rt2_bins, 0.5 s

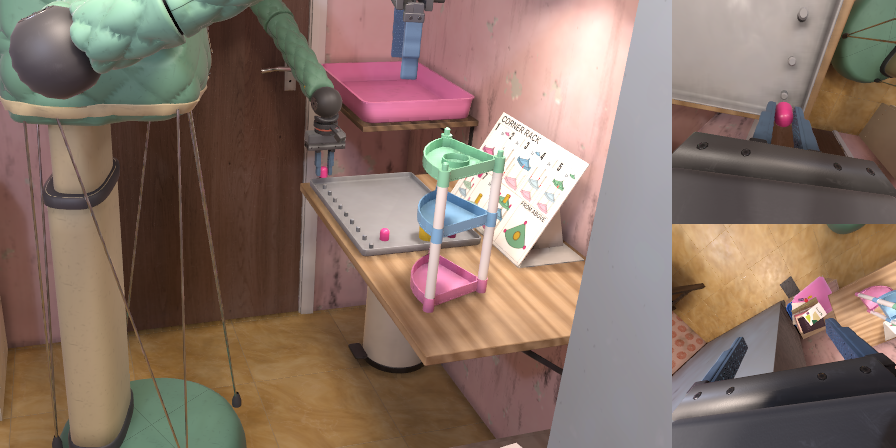R 523 -763 1464, 0 0 -100, 0 100 0, 110. L 466 378 857, 1 0 -100, -97 -26 -1, 24. Base. Camera 383 -1832 1712, 5 91 -42, 100 -3 5

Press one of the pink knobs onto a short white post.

0 128 127 128 128 128 128 0 144 57 189 127 129 103 255 128 128 128
